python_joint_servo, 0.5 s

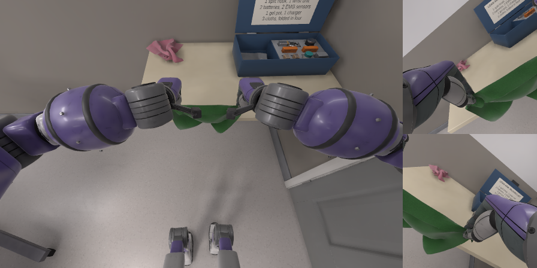R joints 75 50 -68 133 14 -85 74, 485 -125 911, 24 1 -97, 97 0 24, 0, tips 15 35 125, 19 49 125, 4 49 126, -12 47 122. L joints 79 40 -73 130 12 -92 77, 485 76 910, 23 0 -97, -97 0 -23, 0, tips 14 -37 125, 17 -50 125, 5 -49 125, -13 -47 122. Torso joints 422. Base. Head 0 60. Camera 159 0 1286, 50 0 -87, 0 -100 0
right.servo_j([1.301, 0.865, -1.181, 2.321, 0.241, -1.476, 1.293])
right.gripper.move(0.000)
right.move_thumb(0.015, 0.035, 0.125)
right.move_index(0.019, 0.049, 0.125)
right.move_middle(0.004, 0.049, 0.126)
right.move_ring(-0.012, 0.047, 0.122)
left.servo_j([1.380, 0.693, -1.273, 2.267, 0.216, -1.603, 1.341])
left.gripper.move(0.000)
left.move_thumb(0.014, -0.037, 0.125)
left.move_index(0.017, -0.050, 0.125)
left.move_middle(0.005, -0.049, 0.125)
left.move_ring(-0.013, -0.047, 0.122)
torso.move(0.422)
base.move(0.000, 0.000, 0.000)
head.move(-0.001, 1.049)

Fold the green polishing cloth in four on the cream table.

right.servo_j([1.302, 0.865, -1.181, 2.322, 0.241, -1.477, 1.293])
right.move_thumb(0.017, 0.058, 0.117)
right.move_index(0.020, 0.038, 0.120)
right.move_middle(0.005, 0.041, 0.122)
right.move_ring(-0.012, 0.048, 0.122)
left.servo_j([1.380, 0.693, -1.273, 2.268, 0.217, -1.603, 1.341])
left.move_thumb(0.017, -0.058, 0.118)
left.move_index(0.019, -0.037, 0.120)
left.move_middle(0.005, -0.043, 0.123)
base.move(0.001, 0.000, 0.000)
